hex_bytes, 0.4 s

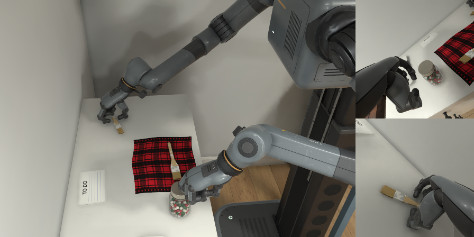R -223 858 1033, -1 100 1, -97 -1 -25, 14, tips 17 25 107, 26 67 109, 6 44 75, -13 40 67. L 66 745 594, 0 100 0, 99 0 10, 10, tips 18 -28 107, 26 -65 109, 6 -44 75, -13 -40 67. Camera 857, 1 63 77, 100 -1 0

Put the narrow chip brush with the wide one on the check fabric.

8047FF80F800800800EC18008237FF7F77A47FF800800800800800800800800800800800800E3E800800800800800800800800800800800800
